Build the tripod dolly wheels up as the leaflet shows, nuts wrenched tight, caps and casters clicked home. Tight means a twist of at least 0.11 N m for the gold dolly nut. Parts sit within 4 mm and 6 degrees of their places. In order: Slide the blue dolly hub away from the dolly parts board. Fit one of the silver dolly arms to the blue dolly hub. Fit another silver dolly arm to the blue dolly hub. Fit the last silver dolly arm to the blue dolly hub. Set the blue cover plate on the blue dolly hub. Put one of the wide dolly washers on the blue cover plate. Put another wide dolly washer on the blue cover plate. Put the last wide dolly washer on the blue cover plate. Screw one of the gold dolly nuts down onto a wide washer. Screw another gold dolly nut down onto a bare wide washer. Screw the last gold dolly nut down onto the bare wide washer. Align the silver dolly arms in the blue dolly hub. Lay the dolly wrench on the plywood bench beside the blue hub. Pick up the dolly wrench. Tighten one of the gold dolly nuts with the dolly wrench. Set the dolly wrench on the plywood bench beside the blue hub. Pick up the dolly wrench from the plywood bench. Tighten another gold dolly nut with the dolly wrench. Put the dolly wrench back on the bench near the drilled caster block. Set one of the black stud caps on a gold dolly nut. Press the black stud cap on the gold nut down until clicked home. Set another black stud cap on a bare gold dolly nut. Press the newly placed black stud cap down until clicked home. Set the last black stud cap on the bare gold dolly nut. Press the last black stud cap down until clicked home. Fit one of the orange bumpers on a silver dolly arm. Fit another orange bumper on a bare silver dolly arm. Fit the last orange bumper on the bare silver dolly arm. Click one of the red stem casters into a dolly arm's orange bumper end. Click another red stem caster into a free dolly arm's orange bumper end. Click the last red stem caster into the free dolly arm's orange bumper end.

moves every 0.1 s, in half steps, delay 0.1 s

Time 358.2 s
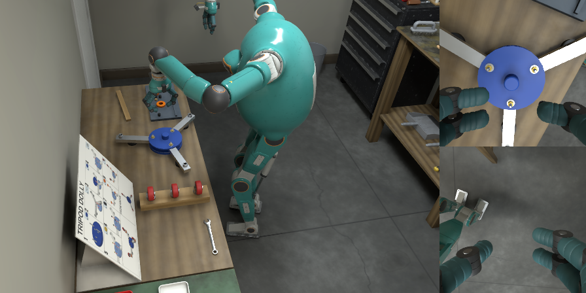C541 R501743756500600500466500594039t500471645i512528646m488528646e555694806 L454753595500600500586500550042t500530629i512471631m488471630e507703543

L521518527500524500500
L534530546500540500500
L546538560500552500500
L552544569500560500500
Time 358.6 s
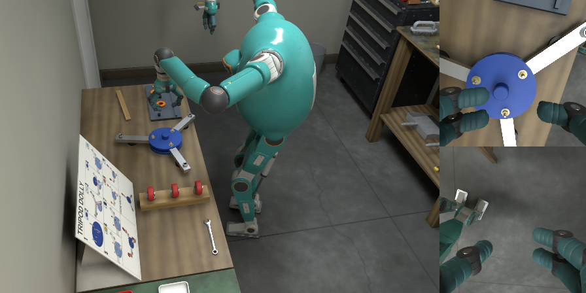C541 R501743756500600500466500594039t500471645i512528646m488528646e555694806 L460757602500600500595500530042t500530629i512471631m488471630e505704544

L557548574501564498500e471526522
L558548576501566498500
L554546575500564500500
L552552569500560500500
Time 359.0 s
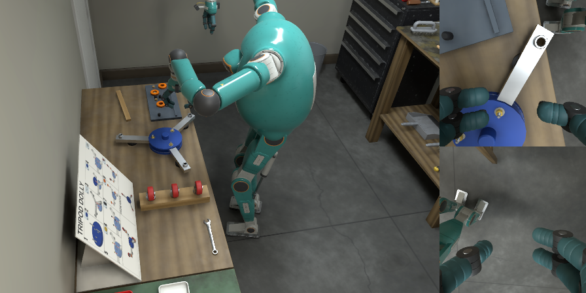C541 R501743756500600500466500594039t500471645i512528646m488528646e555694806 L472767619500600499598500483042t500530629i512471631m488471630e499710549

L546552560503552499500
L529546539503534499500
L514536517500516500500
L506520505
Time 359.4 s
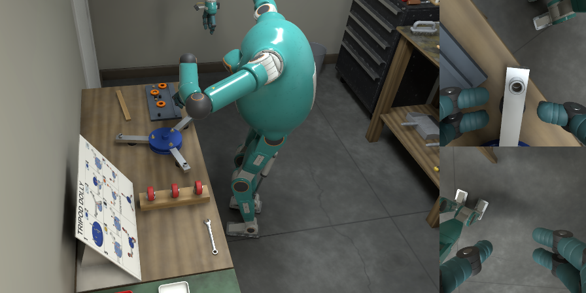C541 R501743756500600500466500594039t500471645i512528646m488528646e555694806 L480778629500600500588500452042t500530629i512471631m488471630e492720556

L502506501
hold
hold
L500510500t500499500i500501500m500501500
L501520498
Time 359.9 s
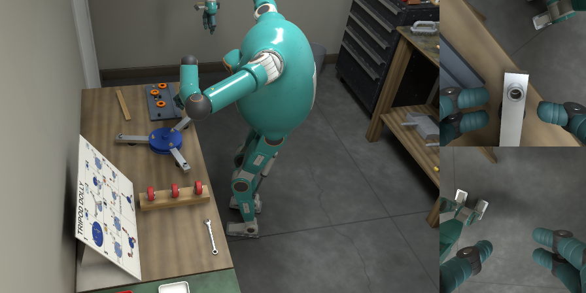C541 R501743756500600500466500594039t500471645i512528646m488528646e555694806 L480780630500600500587500451042t500530629i512471631m488471630e491721557

L501524498
L501524498
L503524499
L500524500
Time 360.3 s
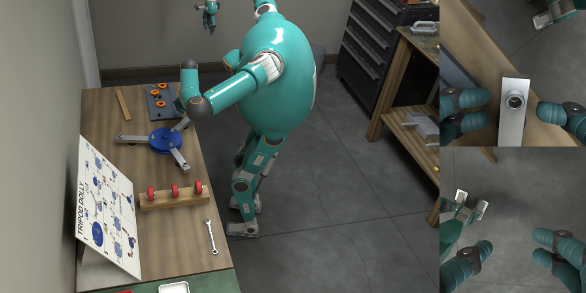C541 R501743756500600500466500594039t500471645i512528646m488528646e555694806 L481785629500600499587499451040t500529629i512472631m488472630e492724557

L500524500
L500522500
L500512500
L500504500
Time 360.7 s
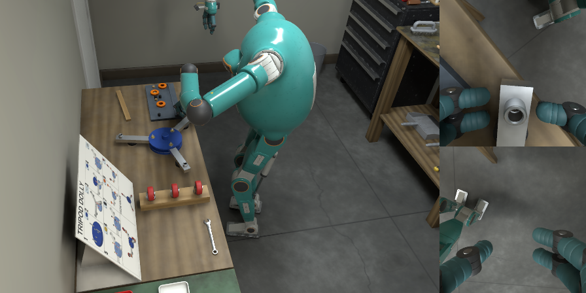C541 R501743756500600500466500594039t500471645i512528646m488528646e555694806 L481790629500600499587499451040t500529629i512472631m488472630e493727557

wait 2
Lt500492500i500509500m500508500
Lt500488500i500512500m500512500
Li500511500m500512500
Lt500501500i500505500m500505500
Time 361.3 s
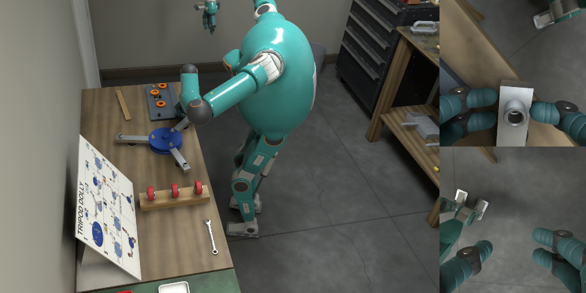C541 R501743756500600500466500594039t500471645i512528646m488528646e555694806 L481790629500600499587499451025t500522630i512480631m488480631e493727557

Lt500504499i500501499m500500499
Lt500501498i500502498m500502498
Lt500497498i500503498m500503498
Lt500496498
Lt500495498i500506498m500506498
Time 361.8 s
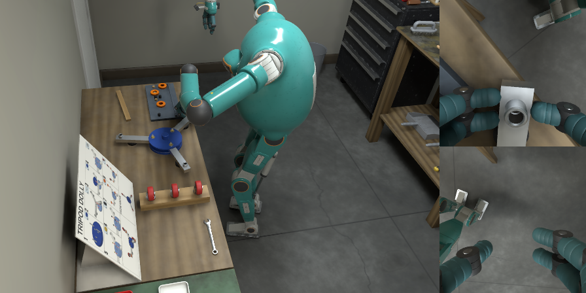C541 R501743756500600500466500594039t500471645i512528646m488528646e555694806 L480790629500600499587499451025t500523629i512482631m488481630e493727557

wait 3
L500500500
L497500501
L497500503
L494500504
L494500504
L494500504
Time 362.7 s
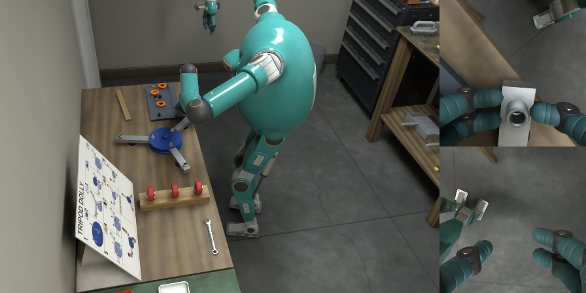C541 R501743756500600500466500594039t500471645i512528646m488528646e555694806 L480790630501600499587499451024t500524629i512484630m488483630e492727557

L494500504
hold
hold
L494500504
hold
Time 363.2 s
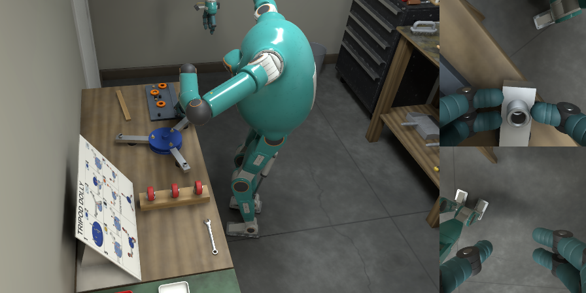C541 R501743756500600500466500594039t500471645i512528646m488528646e555694806 L480790630501600499587499451024t500524629i512484630m488483630e492727558

L491500505
hold
L494498504
hold
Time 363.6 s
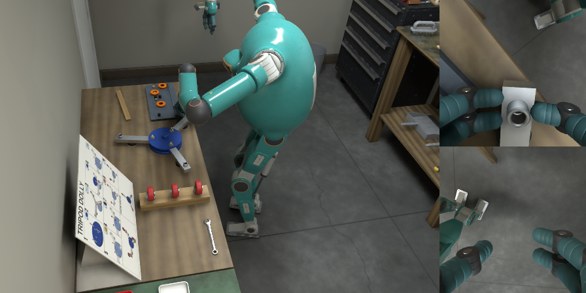C541 R501743756500600500466500594039t500471645i512528646m488528646e555694806 L479790630501600499587499452024t500524629i512484630m488484630e491727558

hold
L497500501
hold
hold
L500500500
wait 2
Lt500497499i500502499m500501499
Lt500501500i500501500m500501500
Lt500502500i500499500m500499500
Lt500503500i500497500m500497500
Lt500504500i500496500m500496500
Lt500507500i500489500m500490500
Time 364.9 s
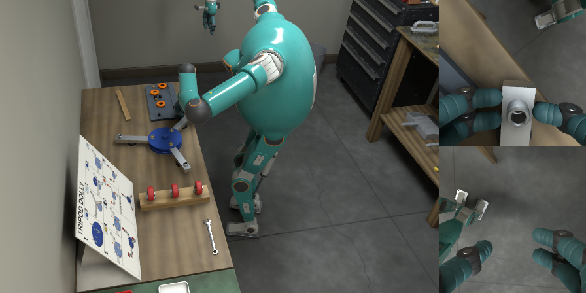C541 R501743756500600500466500594039t500471645i512528646m488528646e555694806 L478790631500600499587499451027t500527629i512483631m488482630e491727558

Lt500505500i500490500m500490500
Lt500501500
hold
hold
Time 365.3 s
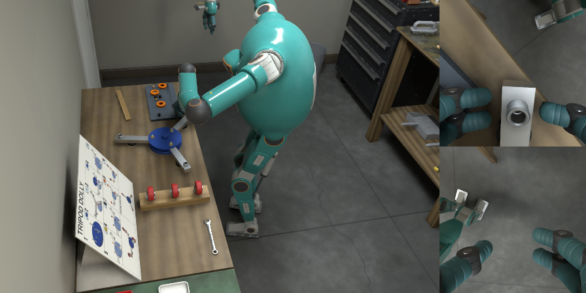C541 R501743756500600500466500594039t500471645i512528646m488528646e555694806 L478790631500600499587499451043t500532629i512473631m488473630e491727558

L501492498
L501478498
L500464500
L502456501
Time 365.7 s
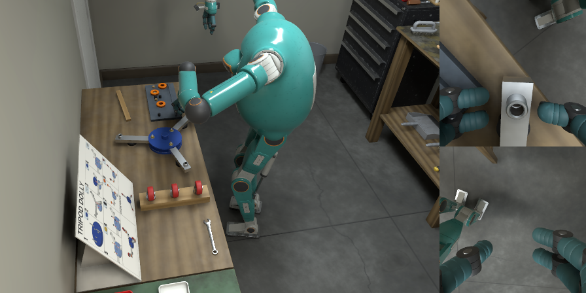C541 R501743756500600500466500594039t500471645i512528646m488528646e555694806 L478787630500600500587500451042t500531629i512471631m488471630e491726558

L501452487500496500500
L500448465500488500500
L501458439500478500500
L502478418500470500500
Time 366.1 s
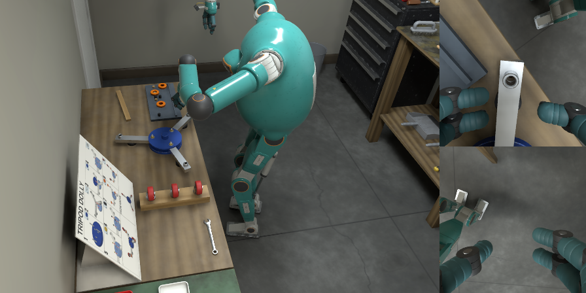C541 R500743756500600500466500594039t500471645i512528646m488528646e555694806 L479776626500600500590500457042t500531629i512471631m488471630e493720555

L503496405501464498500
L503500400501464498500
L503500400500464500500
L503500400500464500500
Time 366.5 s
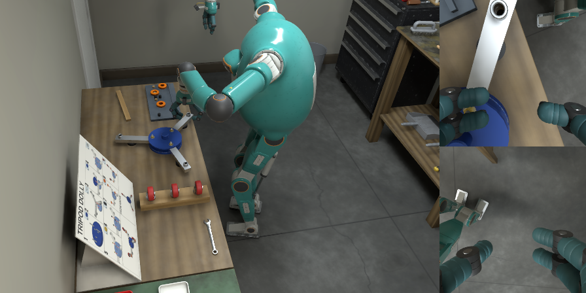C541 R501743756500600500466500594039t500471645i512528646m488528646e555694806 L479775605500600500598500481042t500531629i512471631m488471630e510709541

L503502400500462500500
L504502403500464500500
L502500402500464500500
L502500402500464500500
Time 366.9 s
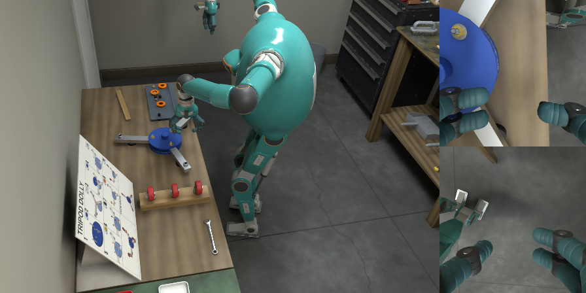C541 R501743756500600500466500594039t500471645i512528646m488528646e555694806 L480775584500600500600500508042t500531629i512471631m488471630e529695534

L502502402500464500500
L502500402498464499500
L501504404498464499500
L503510409500466500500
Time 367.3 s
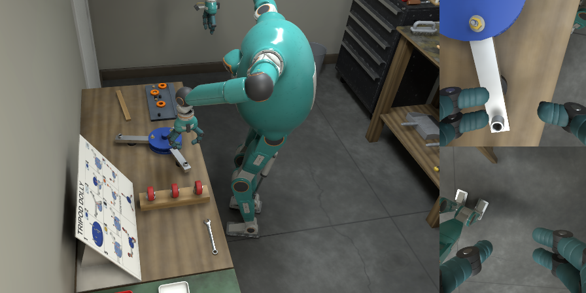C541 R501743756500600500466500594039t500471645i512528646m488528646e555694806 L481775562500600500594500535042t500531629i512471631m488471630e540683535

L503516429500474500500
L502524457499484502500
L500524480
L500512496498498499500
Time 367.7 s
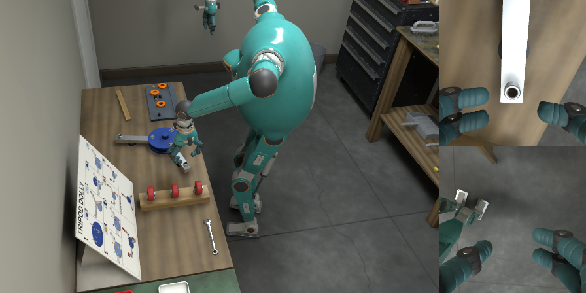C541 R501743756500600500466500594039t500471645i512528646m488528646e555694806 L481779549500600501586500550042t500531629i512471631m488471630e543680536

hold
L499500502500500500500
L500500500
hold
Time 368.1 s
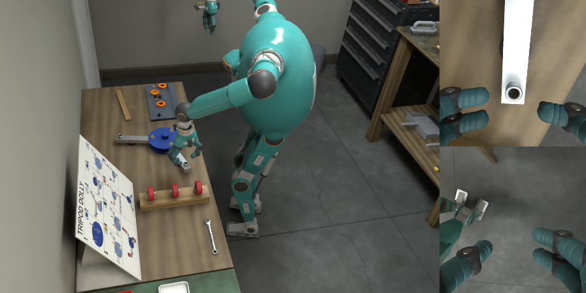C541 R501743756500600500466500594039t500471645i512528646m488528646e555694806 L481779549500600500586500551042t500531629i512471631m488471630e542681536

L500504500t500499501i500501500m500501501
L499514502
L499522502m500501500
L499524502t500499500
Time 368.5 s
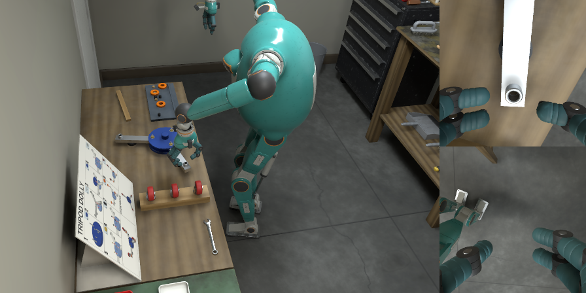C541 R501743756500600500466500594039t500471645i512528646m488528646e555694806 L481781550500600500586500550041t500530630i512472631m488472631e542682536

L499524502
L500524500
L500524500
L500522500
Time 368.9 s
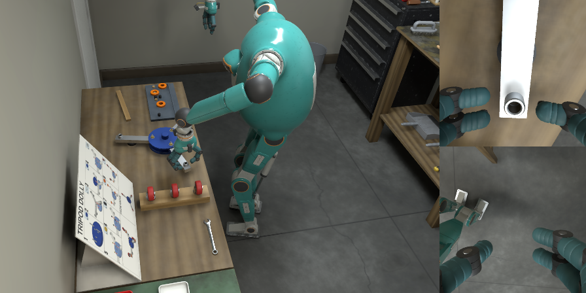C541 R501743756500600500466500594039t500471645i512528646m488528646e555694806 L481787550500600500586500550040t500529630i512472631m488472630e540685535

L500516500
L500508500
hold
hold
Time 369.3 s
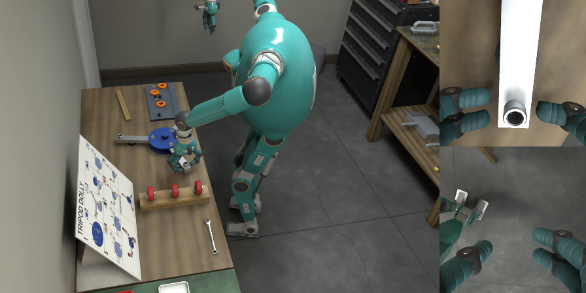C541 R501743756500600500466500594039t500471645i512528646m488528646e555694806 L481789550500600500586500550040t500529630i512472631m488472630e538687534

hold
Lt500492500i500509500m500508500
Lt500488500i500512500m500512500
Li500511500m500512500
Lt500498500i500505500m500505500
Lt500504499i500501499m500500499
